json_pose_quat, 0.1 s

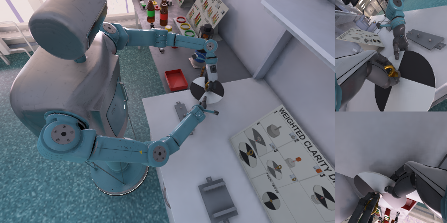R 556 200 51, 30 95 1, 0 1 -100, 0, tips 16 36 123, 21 49 124, 4 50 124. L 571 269 80, 1 -2 -100, -34 94 -2, 21, tips 16 -29 124, 21 -65 126, 4 -64 125. Base. Camera 346 -426 825, 1 56 -83, 100 7 5
{"right": {"position": [0.556, 0.200, 0.051], "rotation": [0.702, -0.696, 0.107, -0.106], "gripper": 0.000, "thumb": [0.016, 0.036, 0.123], "index": [0.021, 0.049, 0.124], "middle": [0.004, 0.050, 0.124]}, "left": {"position": [0.571, 0.269, 0.080], "rotation": [0.005, -0.170, 0.985, -0.011], "gripper": 0.021, "thumb": [0.016, -0.029, 0.124], "index": [0.021, -0.065, 0.126], "middle": [0.004, -0.064, 0.125]}, "base": [0.000, 0.000, 0.000]}

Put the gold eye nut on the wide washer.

{"right": {"thumb": [0.021, 0.068, 0.107], "index": [0.018, 0.024, 0.109], "middle": [0.005, 0.042, 0.120]}, "left": {"position": [0.571, 0.268, 0.091], "rotation": [0.001, -0.222, 0.975, -0.002], "gripper": 0.031, "thumb": [0.015, -0.022, 0.124], "index": [0.021, -0.072, 0.125], "middle": [0.004, -0.071, 0.125]}}
